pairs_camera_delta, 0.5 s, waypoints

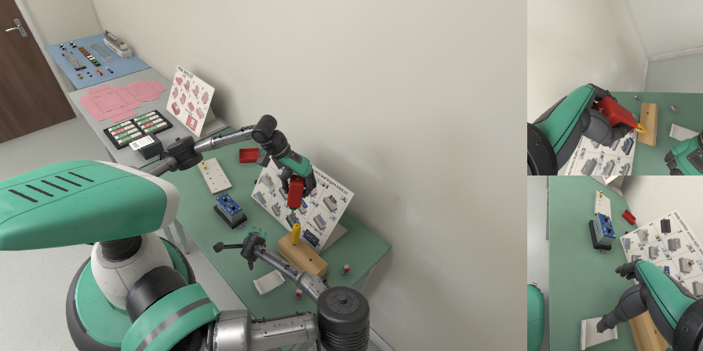R -44 266 1022, 2 71 70, -2 -70 71, 96, tips 15 -12 123, 21 106 124, 4 106 125, -13 107 122, -28 104 102. L 98 48 877, -2 75 66, -98 -15 15, 36, tips 16 -20 125, 22 -71 126, 5 -71 126, -13 -61 121, -28 -66 109. Base. Camera 1036, -1 -72 -70

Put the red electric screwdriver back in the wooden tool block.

R: position x=+0 y=+0 z=-1 rotation rx=+0.1 ry=+0.0 rz=+0.0 thumb thumb_x=+0 thumb_y=+0 thumb_z=+0 index index_x=+0 index_y=+0 index_z=+0 middle middle_x=+0 middle_y=+0 middle_z=+0 ring ring_x=+0 ring_y=+0 ring_z=+0 little little_x=+0 little_y=+0 little_z=+0 | L: position x=+76 y=+85 z=+8 rotation rx=+0.0 ry=+22.5 rz=+21.6 grip=-15 thumb thumb_x=+4 thumb_y=-42 thumb_z=-16 index index_x=-2 index_y=+25 index_z=-9 middle middle_x=+0 middle_y=+13 middle_z=-5 ring ring_x=+0 ring_y=-1 ring_z=+0 little little_x=+0 little_y=+0 little_z=+0 | base forward=+0 left=+0 turn_left=+0.1
